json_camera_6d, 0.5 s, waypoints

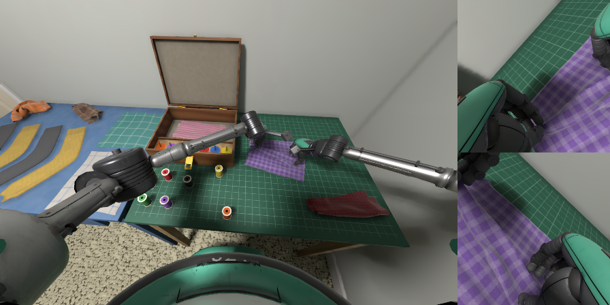R 282 25 657, -2 61 79, -4 -79 61, 29, tips 14 22 125, 21 66 125, 4 66 125, -13 67 122, -28 67 109. L 125 -31 647, 2 62 79, -37 73 -57, 0, tips 15 -42 122, 21 -56 124, 4 -56 125, -12 -53 122, -28 -55 110. Base. Head 0 48. Camera 549, 0 -61 -79
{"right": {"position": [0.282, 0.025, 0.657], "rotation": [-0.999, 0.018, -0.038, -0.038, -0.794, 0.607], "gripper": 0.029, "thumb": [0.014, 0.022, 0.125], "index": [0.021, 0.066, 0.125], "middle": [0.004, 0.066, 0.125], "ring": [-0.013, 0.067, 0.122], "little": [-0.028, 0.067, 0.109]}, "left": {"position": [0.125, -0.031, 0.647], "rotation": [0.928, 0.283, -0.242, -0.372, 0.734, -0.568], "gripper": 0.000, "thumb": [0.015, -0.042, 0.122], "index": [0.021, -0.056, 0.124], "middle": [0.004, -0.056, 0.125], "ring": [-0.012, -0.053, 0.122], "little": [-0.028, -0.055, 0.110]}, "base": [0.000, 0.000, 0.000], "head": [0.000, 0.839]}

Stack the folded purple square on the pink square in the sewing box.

{"right": {"position": [0.283, 0.022, 0.660], "rotation": [-0.999, 0.018, -0.038, -0.037, -0.798, 0.601], "gripper": 0.018, "thumb": [0.015, 0.024, 0.125], "index": [0.021, 0.056, 0.126], "middle": [0.004, 0.056, 0.125], "ring": [-0.013, 0.057, 0.122], "little": [-0.028, 0.059, 0.109]}, "left": {"position": [0.125, -0.031, 0.648], "rotation": [0.927, 0.286, -0.244, -0.376, 0.733, -0.567], "gripper": 0.000, "thumb": [0.016, -0.043, 0.122], "index": [0.021, -0.054, 0.124], "middle": [0.004, -0.056, 0.124], "ring": [-0.012, -0.053, 0.122], "little": [-0.028, -0.055, 0.110]}, "base": [0.000, 0.000, 0.000], "head": [-0.001, 0.839]}
